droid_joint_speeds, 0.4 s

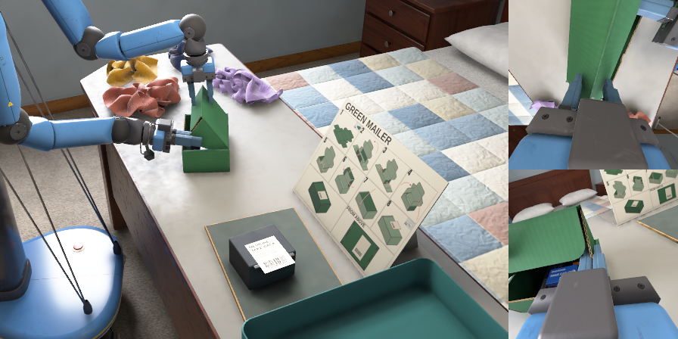R joints -38 -7 78 -95 -42 108, 523 -58 106, 98 -7 -18, -8 -100 -4, 6. L joints -17 20 90 -1 -105 -74, 546 76 165, 8 0 -100, -100 1 -8, 41. Torso joints 690. Base. Camera 509 -1539 1022, 10 82 -57, 99 -12 1

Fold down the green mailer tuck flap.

[0.00, 0.00, -0.01, -0.02, 0.01, 0.02, 0.77, 0.00, 0.00, 0.00, 0.00, 0.00, 0.00, 0.57, 0.000, 0.000, 0.000, 0.000]
